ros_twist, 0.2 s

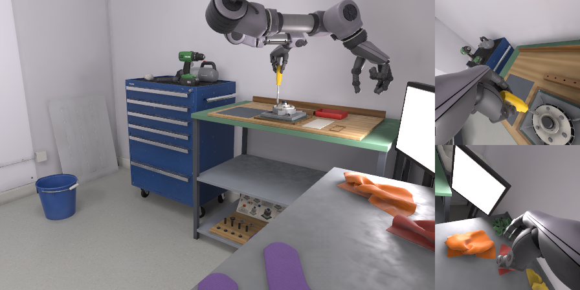R 381 -400 1120, 0 0 -100, 98 -18 0, 41, tips 15 19 124, 23 75 126, 5 75 125, -11 40 66, -27 38 59. L 396 454 1104, -7 -2 -100, 29 -96 0, 19, tips 15 -28 124, 22 -64 125, 5 -62 125, -12 -43 56, -28 -40 50. Base. Camera -207 -1330 1243, 15 95 -29, 99 -15 1

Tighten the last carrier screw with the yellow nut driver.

right_twist: {linear: {x: 0.000, y: 0.000, z: 0.000}, angular: {x: 0.00, y: 0.00, z: 0.00}}
right_gripper: {position: 0.042}
right_thumb: {thumb_x: 0.000, thumb_y: 0.000, thumb_z: 0.000}
right_index: {index_x: 0.000, index_y: 0.000, index_z: 0.000}
right_middle: {middle_x: 0.000, middle_y: 0.000, middle_z: 0.000}
right_ring: {ring_x: 0.000, ring_y: 0.000, ring_z: 0.000}
right_little: {little_x: 0.000, little_y: 0.000, little_z: 0.000}
left_twist: {linear: {x: 0.003, y: -0.003, z: -0.001}, angular: {x: 0.00, y: 0.00, z: -2.20}}
left_gripper: {position: 0.005}
left_thumb: {thumb_x: 0.000, thumb_y: 0.000, thumb_z: 0.000}
left_index: {index_x: 0.000, index_y: 0.000, index_z: 0.000}
left_middle: {middle_x: 0.000, middle_y: 0.000, middle_z: 0.000}
left_ring: {ring_x: 0.000, ring_y: 0.000, ring_z: 0.000}
left_little: {little_x: 0.000, little_y: 0.000, little_z: 0.000}
cmd_vel: {linear: {x: 0.000, y: 0.000}, angular: {z: 0.00}}
